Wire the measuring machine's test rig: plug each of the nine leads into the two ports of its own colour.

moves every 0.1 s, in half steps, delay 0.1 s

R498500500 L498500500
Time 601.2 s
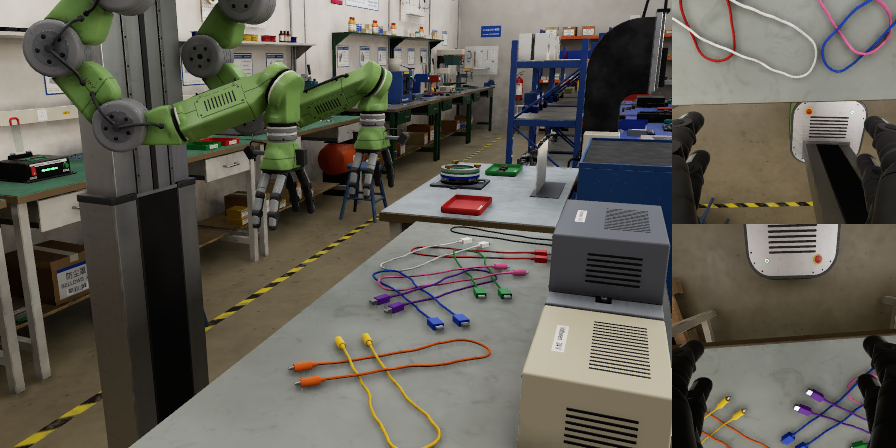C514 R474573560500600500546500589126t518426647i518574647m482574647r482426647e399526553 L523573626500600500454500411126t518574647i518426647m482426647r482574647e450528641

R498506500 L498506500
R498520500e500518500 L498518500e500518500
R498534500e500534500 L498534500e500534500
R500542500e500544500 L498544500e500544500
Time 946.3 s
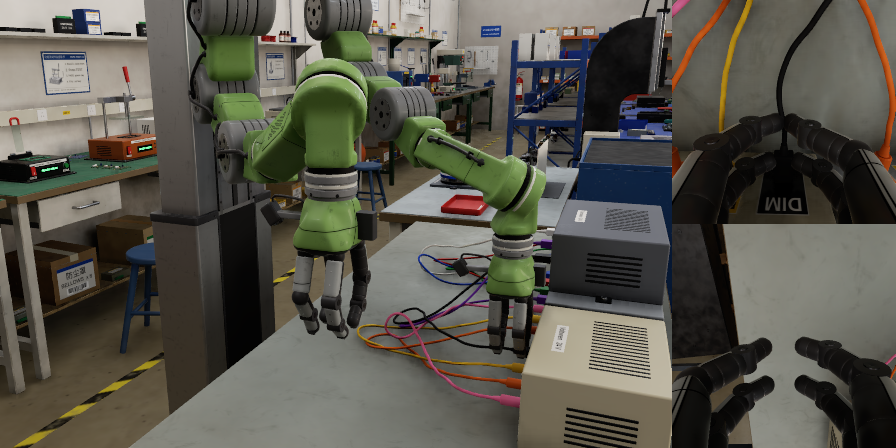C514 R499572424500600500541501591018t519483646i518517647m482517646r482483647e468531492 L568607478503600498542501591000t518507647i518492647m482486646r482514646e531521544

Lt500513500i500487500m500494501r500506501
L497494504t500513501i500485501m500494501r500506501
L495476504t500506500i500492501r500504500
L492450506t500501500i500498500m500499500r500501500
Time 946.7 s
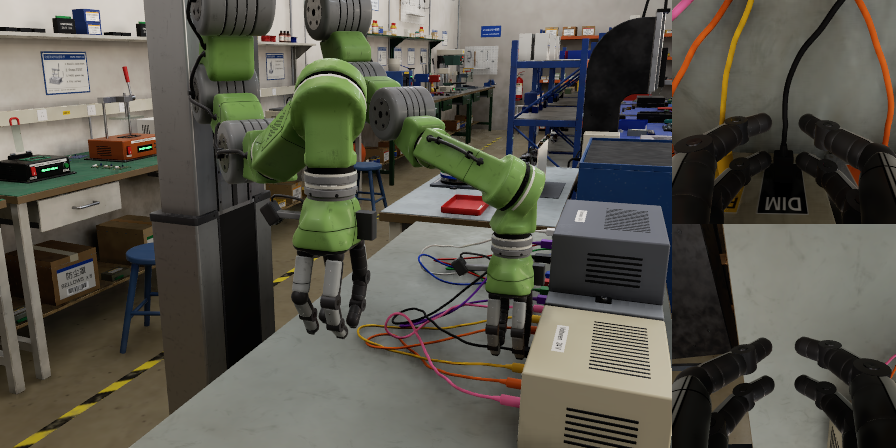C514 R499572424500600500541501591018t519483646i518517647m482517647r482483647e468531492 L568606478503600498542500591024t519521647i518480646m482481647r482520647e531521544

L492422506t500498500i500501500
L494404507r500499500
L499390507i500501500
L503390516e501464511
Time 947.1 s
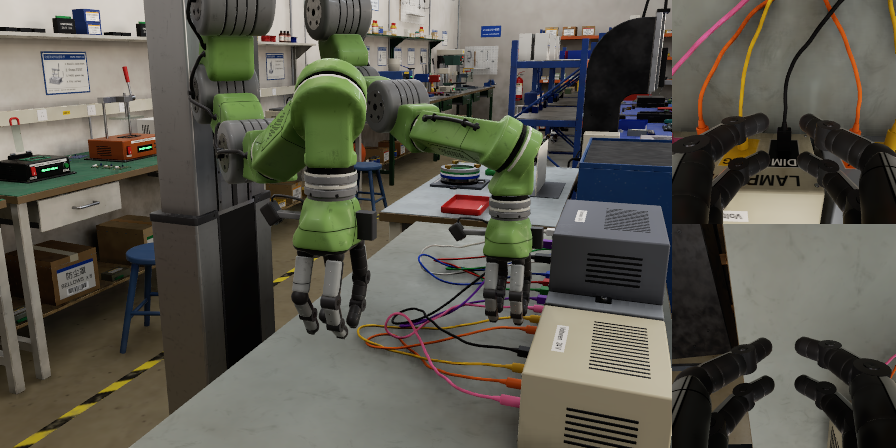C514 R499572424500600500541500591018t519483646i518517647m482517647r482483647e468530492 L567590478503600497542501591024t519520647i518480646m482480647r482520647e529518548

L514414549e499484531
L526446583
L532476606
L534490614504500503500
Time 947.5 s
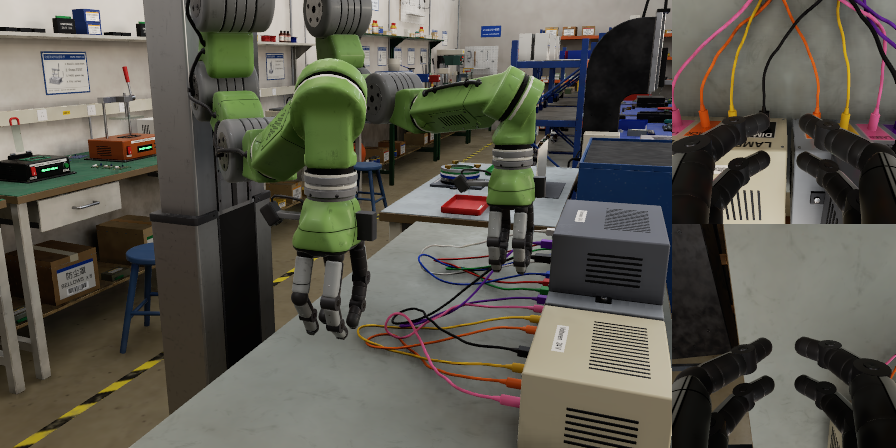C514 R499572424500600500541500591018t519483646i518517647m482517646r482483647e468530492 L570574489503600497542501591023t519519647i518480646m482480647r482519647e528515555

L533496617
L535498616
L535500616
L535500616e488518559
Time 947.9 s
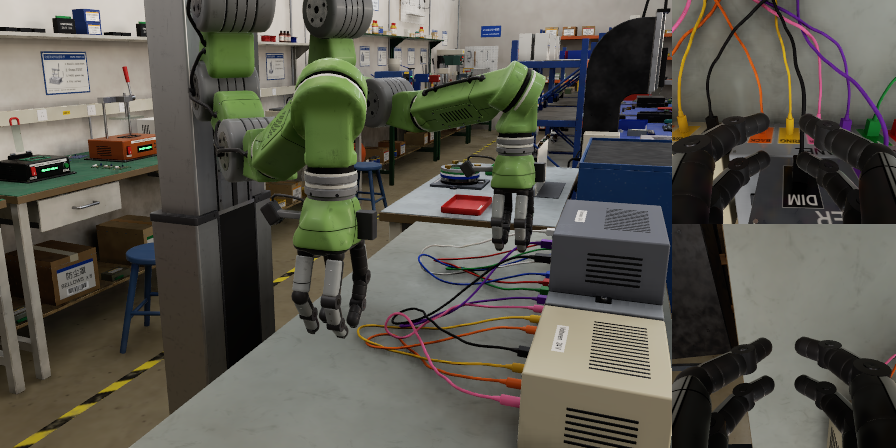C514 R499572424500600500541500591018t519483646i518517647m482517647r482483647e468530492 L577573513502600498542501591023t519519647i518480646m482480647r482519647e525518570

Re502500499 L535498616e489526552
L535498616
L535500616503500501500
L535500616
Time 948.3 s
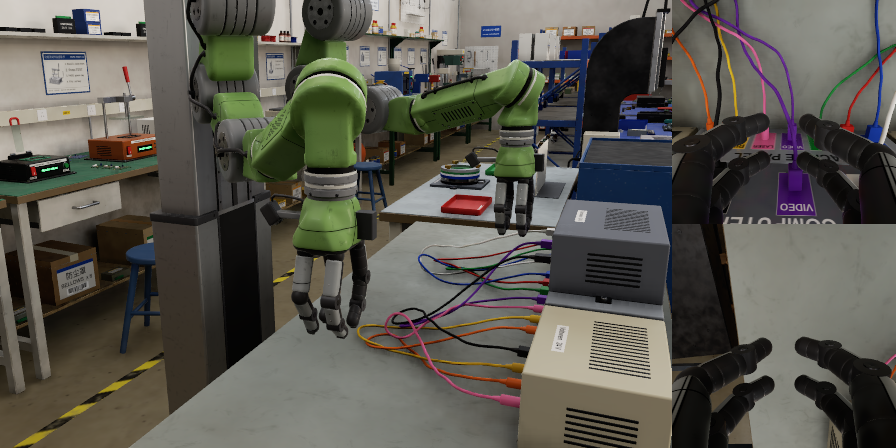C514 R499572424500600500541501591018t519483646i518517647m482517646r482483647e468530492 L584573536502600498542501591023t519519647i518480646m482480647r482519647e522522582

L533500617
L533498617503500501500
L534498614
L534498614
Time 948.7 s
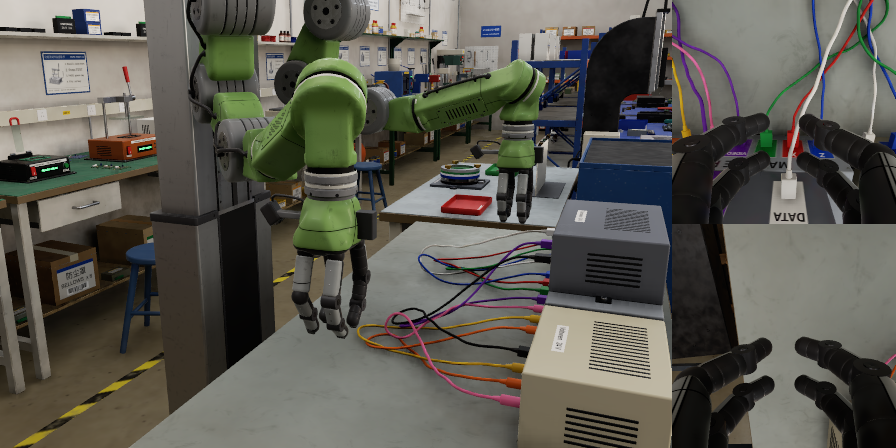C514 R499572424500600500541501591018t519483646i518517647m482517647r482483647e468530492 L590573556501600498542501591023t519519647i518480646m482480647r482519647e520523590

L532500615503500501500
L530498616
L518498618
L504498617
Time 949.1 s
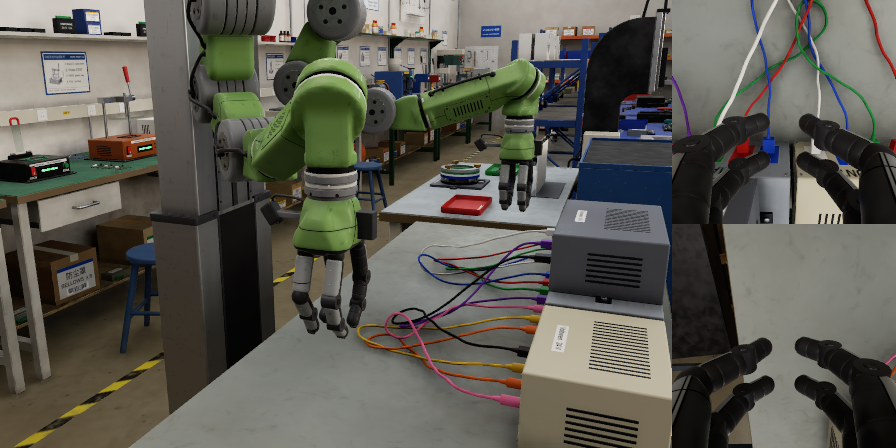C514 R499572424500600500541501591018t519483646i518517647m482517647r482483647e468530492 L597573583500600499542501591023t519519647i518480646m482480647r482519647e522524594

L492498619
L482498617503498501500
L475500617
L477498612503500501500
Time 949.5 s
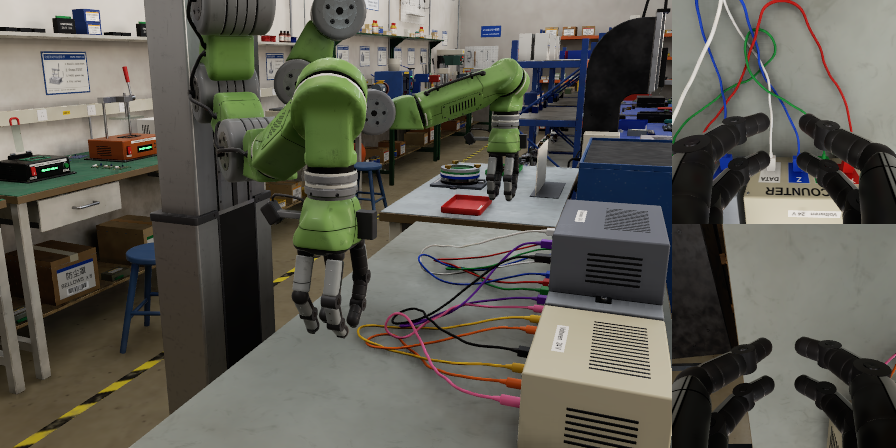C514 R499572424500600499541501591018t519483646i518517647m482517647r482483647e468530492 L595572607500600499542501591023t519519647i518480646m482480647r482519647e520525599

L481500595
L487498570
L492498539
L496498515
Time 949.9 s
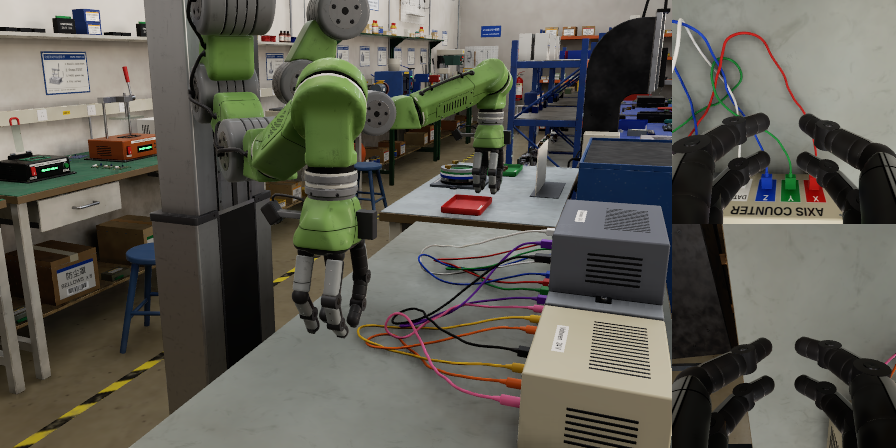C514 R499572424500600499541501591018t519483646i518517647m482517647r482483647e468530492 L592572624500600499542501591023t519519647i518480646m482480647r482519647e520526603

hold
hold
hold
hold
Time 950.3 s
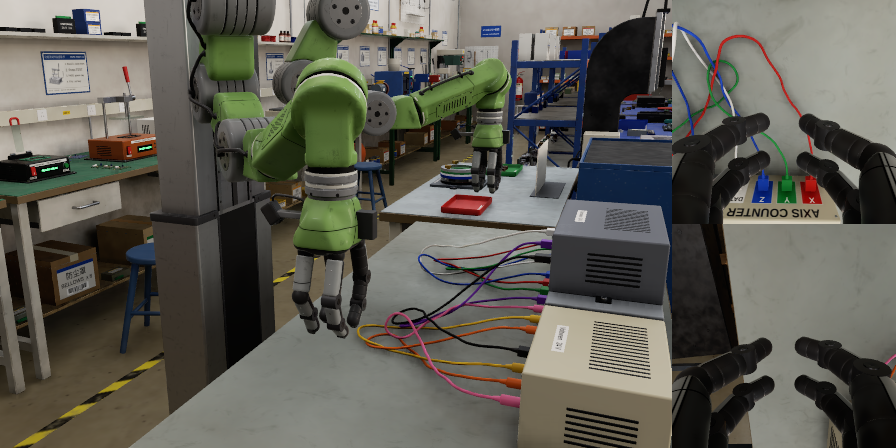C514 R499572424500600499541501591018t519483646i518517647m482517646r482483647e468530492 L592572625500600500542500591023t519519647i518480646m482480647r482519647e520526603

hold
hold
hold
hold
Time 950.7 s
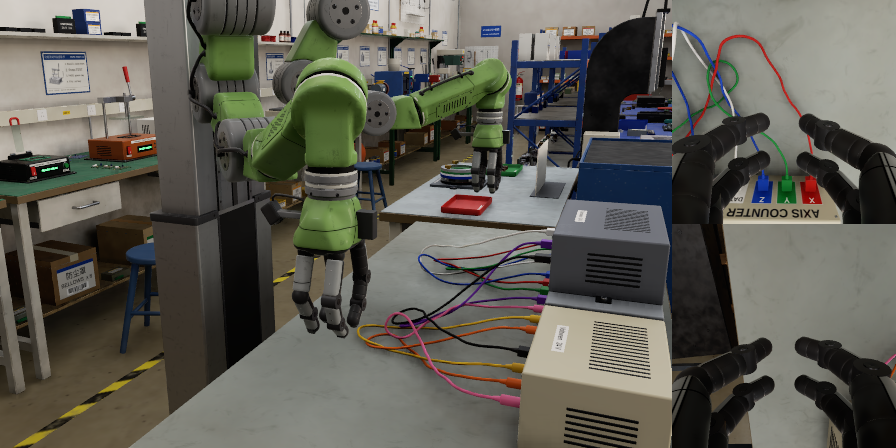C514 R499572424500600499541501591018t519483646i518517647m482517646r482483647e468530492 L592572625500600500542500591023t519519647i518480646m482480647r482519647e520526603

hold
hold
hold
hold
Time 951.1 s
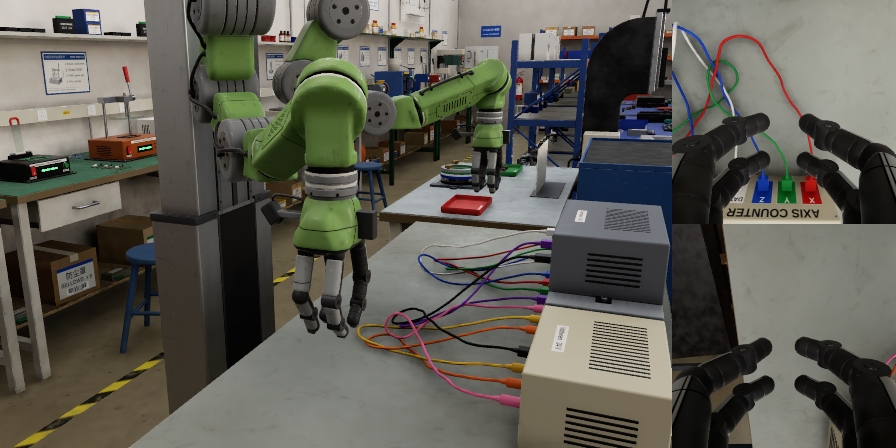C514 R499572424500600499541501591018t519483646i518517647m482517646r482483647e468530492 L592572625500600500542500591023t519519647i518480646m482480647r482519647e520526603

done
